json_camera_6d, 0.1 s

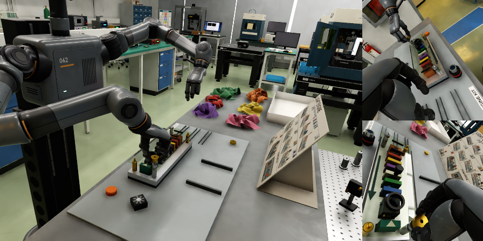R -83 114 790, -7 91 40, 81 -18 56, 19, tips 17 29 124, 25 65 125, 6 63 124, -14 43 56. L 45 -109 1145, -7 91 40, 28 -37 89, 14, tips 17 -25 124, 25 -67 124, 6 -44 75, -13 -40 66. Base. Camera 545, 7 -91 -40
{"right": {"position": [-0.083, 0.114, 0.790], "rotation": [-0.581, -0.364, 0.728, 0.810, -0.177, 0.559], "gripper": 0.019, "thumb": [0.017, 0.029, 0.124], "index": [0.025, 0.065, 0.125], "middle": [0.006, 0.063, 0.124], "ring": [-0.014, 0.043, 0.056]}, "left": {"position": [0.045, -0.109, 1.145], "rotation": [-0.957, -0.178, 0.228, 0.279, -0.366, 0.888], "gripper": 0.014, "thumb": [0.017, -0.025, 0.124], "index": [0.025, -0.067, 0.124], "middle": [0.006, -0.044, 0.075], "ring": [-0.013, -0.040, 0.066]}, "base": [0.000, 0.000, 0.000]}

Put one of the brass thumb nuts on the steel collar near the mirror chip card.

{"right": {"position": [-0.083, 0.115, 0.790], "rotation": [-0.580, -0.377, 0.722, 0.811, -0.181, 0.557], "gripper": 0.003, "thumb": [0.020, 0.045, 0.119], "index": [0.024, 0.054, 0.122], "middle": [0.006, 0.057, 0.121], "ring": [-0.013, 0.042, 0.057]}, "left": {"position": [0.045, -0.109, 1.145], "rotation": [-0.957, -0.178, 0.228, 0.279, -0.366, 0.888], "gripper": 0.014, "thumb": [0.017, -0.025, 0.124], "index": [0.025, -0.067, 0.124], "middle": [0.006, -0.044, 0.075], "ring": [-0.013, -0.040, 0.066]}, "base": [0.000, 0.000, 0.000]}
